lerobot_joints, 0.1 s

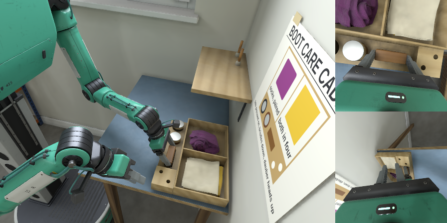R joints 9 15 -16 124 18 -88 -58, 551 -170 204, 59 23 -78, -81 17 -56, 24. L joints 15 0 -29 91 -7 -78 30, 608 63 42, 49 0 -87, 0 -100 0, 89. Torso joints 779. Base. Camera 667 -444 731, -12 74 -66, 97 23 7
{"right_j1.pos": 8.9, "right_j2.pos": 15.2, "right_j3.pos": -15.6, "right_j4.pos": 124.3, "right_j5.pos": 17.5, "right_j6.pos": -88.2, "right_j7.pos": -58.4, "right_grip.pos": 21, "left_j1.pos": 14.5, "left_j2.pos": 0.2, "left_j3.pos": -29.0, "left_j4.pos": 91.3, "left_j5.pos": -7.4, "left_j6.pos": -78.3, "left_j7.pos": 29.7, "left_grip.pos": 81, "t1.pos": 779.0, "forward.pos": 0.0, "left.pos": 0.0, "turn_left.pos": 0.0}

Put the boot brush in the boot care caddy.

{"right_j1.pos": 8.9, "right_j2.pos": 15.2, "right_j3.pos": -15.6, "right_j4.pos": 124.3, "right_j5.pos": 17.5, "right_j6.pos": -88.2, "right_j7.pos": -58.4, "right_grip.pos": 21, "left_j1.pos": 14.3, "left_j2.pos": 0.2, "left_j3.pos": -29.1, "left_j4.pos": 90.8, "left_j5.pos": -7.5, "left_j6.pos": -77.6, "left_j7.pos": 29.8, "left_grip.pos": 72, "t1.pos": 779.0, "forward.pos": 0.2, "left.pos": 0.0, "turn_left.pos": 0.0}
